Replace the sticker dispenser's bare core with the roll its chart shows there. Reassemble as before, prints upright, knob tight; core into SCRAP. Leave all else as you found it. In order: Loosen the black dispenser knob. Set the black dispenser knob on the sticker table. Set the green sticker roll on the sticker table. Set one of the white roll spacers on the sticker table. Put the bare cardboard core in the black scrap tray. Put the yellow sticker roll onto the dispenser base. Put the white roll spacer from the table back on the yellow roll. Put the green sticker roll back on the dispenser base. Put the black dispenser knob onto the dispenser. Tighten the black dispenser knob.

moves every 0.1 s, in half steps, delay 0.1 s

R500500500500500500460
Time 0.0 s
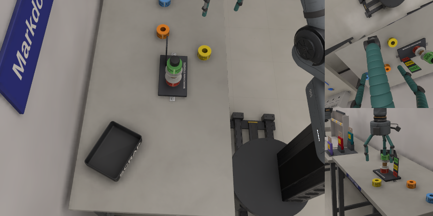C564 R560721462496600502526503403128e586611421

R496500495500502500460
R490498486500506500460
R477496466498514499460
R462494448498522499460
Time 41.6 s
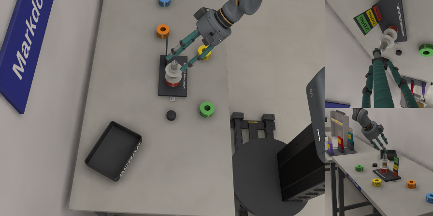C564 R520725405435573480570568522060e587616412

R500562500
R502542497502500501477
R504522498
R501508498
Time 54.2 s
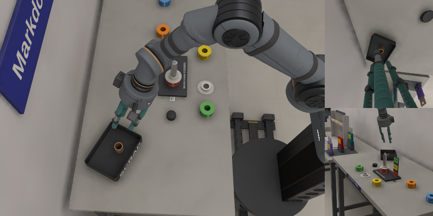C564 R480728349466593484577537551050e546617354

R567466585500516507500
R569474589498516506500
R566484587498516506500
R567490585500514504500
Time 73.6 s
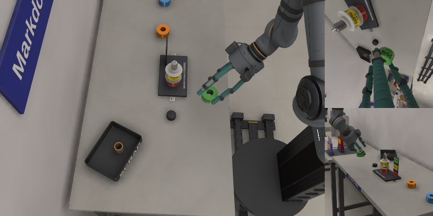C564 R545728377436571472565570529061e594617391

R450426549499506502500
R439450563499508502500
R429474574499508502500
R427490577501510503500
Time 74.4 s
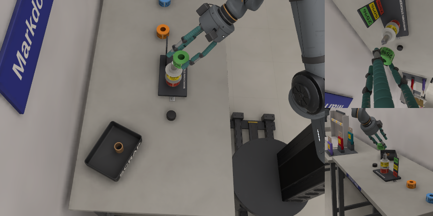C564 R520717402433571478568570521061e582614391

R485524516
R498514503
hold
R502500501
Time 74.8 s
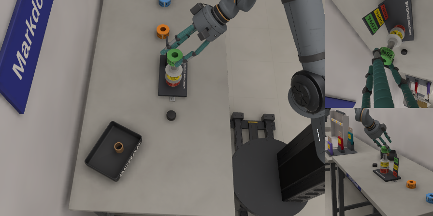C564 R517721406432570479568571520061e579618394

hold
hold
hold
R501510498
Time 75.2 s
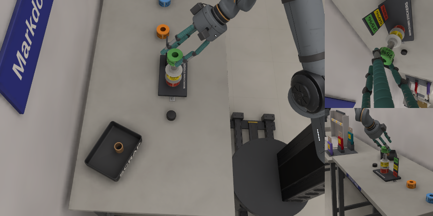C564 R517721406432570479568571520061e579618394

R500518500
R500520500502502501500
R500520500
R499524497
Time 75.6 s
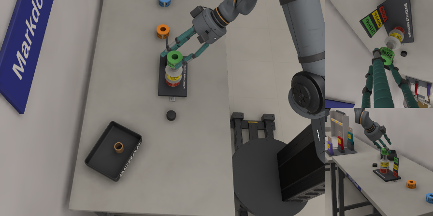C564 R517725406432570480567571520061e579621395

R500526500
R499530502
R500532500
R500524500500500500500
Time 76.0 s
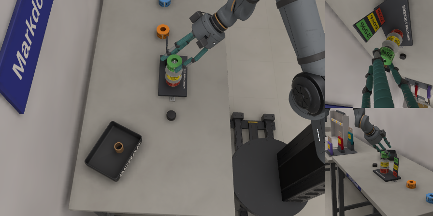C564 R517732406432570480567571520061e578627398

R500514500500500500513
hold
hold
hold
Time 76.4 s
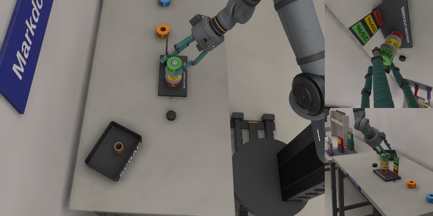C564 R517733406431570480567571520075e578628398

hold
hold
R500488500
R499472497501500498500
R500456493505496496500
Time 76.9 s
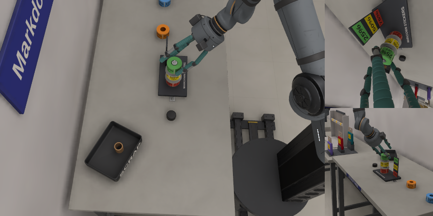C564 R517732406432570480567571520074e578627398

R500450486512490493477
R499462476516484489500
R500480467521478485500
R501494465524476485500
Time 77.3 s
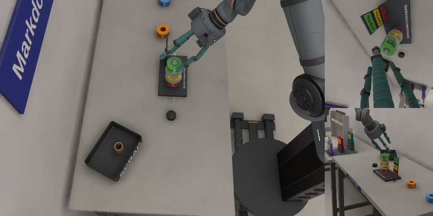C564 R517723403437575482569566530070e577617390

R499498464524474485500
R500500462522474483500
R501502461522474481500
R502506456518476479500
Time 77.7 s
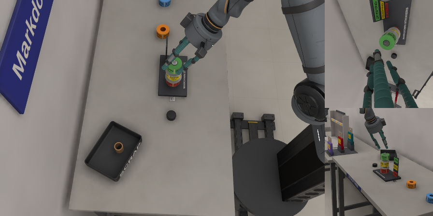C564 R517722394451586486568548556051e573610376

R501510453517476477500
R501514453517476477500
R500518455517474477500
R501522458517472477500
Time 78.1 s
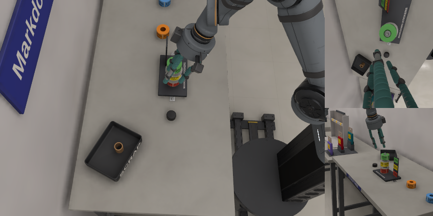C564 R518724385466594490563530571051e568607370

R501530458514472478500
R501538461511472479500
R501546465510470480500
R502560468509468482500
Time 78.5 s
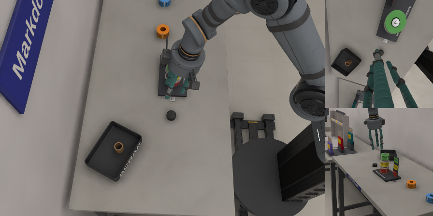C564 R518732375486599496547510587051e556611363

R502570471508468484500
R501578479506470487500
R501580487504472490500
R502564494503480495500
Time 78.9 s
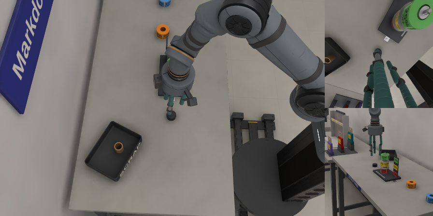C564 R518748370498600499526501596051e545624361

R501540498501488498500
R500516500
hold
hold
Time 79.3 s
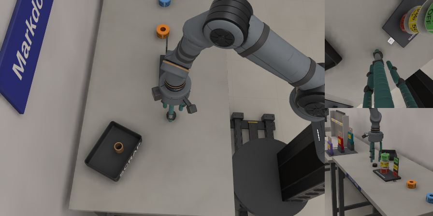C564 R518756369500600500518500598051e542629361

R500508500
R500518500
R499532502
R499540502
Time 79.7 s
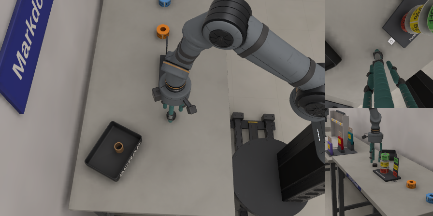C564 R518757369500600500519500598051e541630361

R500534500
R498522499500500500476
R500512500
hold
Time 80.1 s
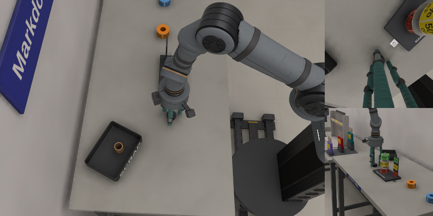C564 R518765369500600500519500598050e539637362

hold
hold
hold
hold
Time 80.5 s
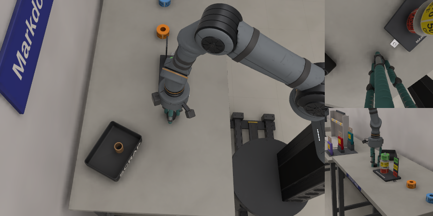C564 R518765370500600500519500598035e539637362

R500500500500500500491
hold
hold
R500488500500492500500
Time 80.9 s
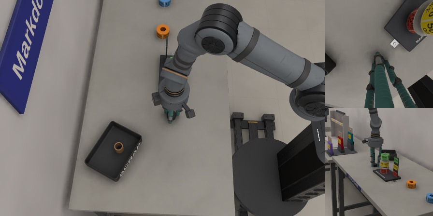C564 R518765370500600500519500598034e539637362

R500474500500482500500
R500458500500474500500
R501446498500468500500
R500438500501464498500
